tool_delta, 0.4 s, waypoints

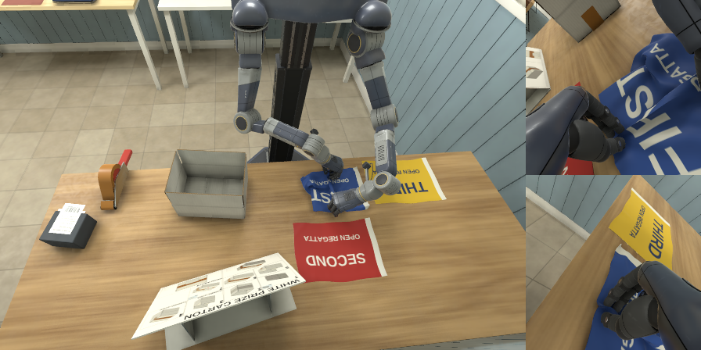R 324 930 620, 0 100 0, 100 0 6, 6, tips 15 36 125, 21 57 125, 4 58 125, -13 51 122, -28 54 110. L 329 929 450, 0 100 1, 100 0 6, 4, tips 14 -36 126, 21 -53 126, 4 -56 126, -12 -50 122, -28 -58 109. Base. Camera 1745, 3 84 54, 100 -3 0

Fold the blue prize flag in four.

R500500500500500501494t500503500i500492499m500496500r500496499l501495499 L500501503500500500496t502481494i499511496m500506498r500502500l500509500 B500500500
